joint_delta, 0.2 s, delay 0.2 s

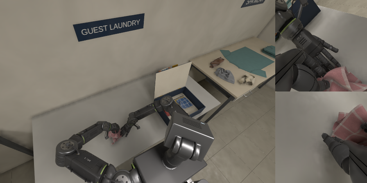R joints 75 15 -115 86 81 -44 -16, 429 7 23, 0 -33 -94, -1 94 -33, 26, tips 47 87 63, 23 121 81, 4 129 84, -14 119 85, -33 103 71. L joints 89 43 -124 100 113 -31 -54, 447 131 87, 0 8 -100, -1 100 8, 0, tips 13 -30 104, 18 -44 106, 4 -41 106, -10 -39 103, -23 -39 92. Torso joints 803. Base. Camera 29 197 1116, 55 -32 -77, -46 -89 5

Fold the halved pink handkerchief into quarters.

R506556491535496502479498t500500500i500499501m500494507r500502497 L487476492484509523495500t501488496i499507497m500503498r500500500l500500500 B500500500
